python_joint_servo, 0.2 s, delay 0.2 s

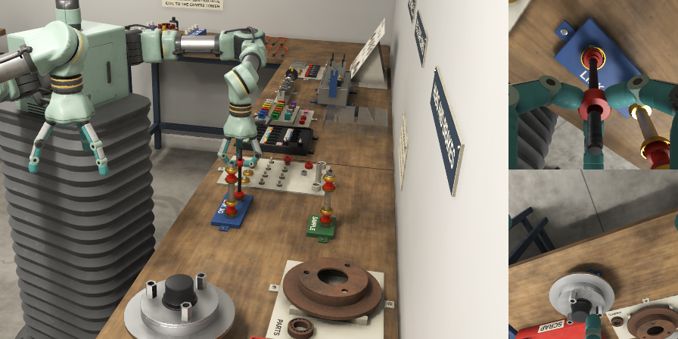R joints 110 70 -84 116 -126 138 120, 383 -369 284, 0 0 -100, 55 84 0, 142, tips 0 -82 147, 71 41 147, -71 41 147. L joints 94 32 -99 103 -119 98 44, 489 130 114, 0 0 -100, 100 4 0, 19, tips 0 19 131, 15 -8 130, -15 -8 131. Torso joints 405. Base. Camera 1246 -1190 776, -43 81 -40, 87 49 3
right.servo_j([1.914, 1.215, -1.472, 2.027, -2.193, 2.412, 2.094])
right.gripper.move(0.142)
right.move_thumb(0.000, -0.082, 0.147)
right.move_index(0.071, 0.041, 0.147)
right.move_middle(-0.071, 0.041, 0.147)
left.servo_j([1.643, 0.551, -1.736, 1.803, -2.072, 1.718, 0.764])
left.gripper.move(0.019)
left.move_thumb(0.000, 0.019, 0.131)
left.move_index(0.015, -0.008, 0.130)
left.move_middle(-0.015, -0.008, 0.131)
torso.move(0.405)
base.move(0.000, 0.000, 0.000)

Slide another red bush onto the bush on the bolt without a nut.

left.servo_j([1.578, 0.548, -1.754, 1.796, -2.117, 1.666, 0.792])
left.gripper.move(0.004)
left.move_thumb(0.000, 0.006, 0.122)
left.move_index(0.001, 0.002, 0.119)
left.move_middle(-0.001, 0.002, 0.121)
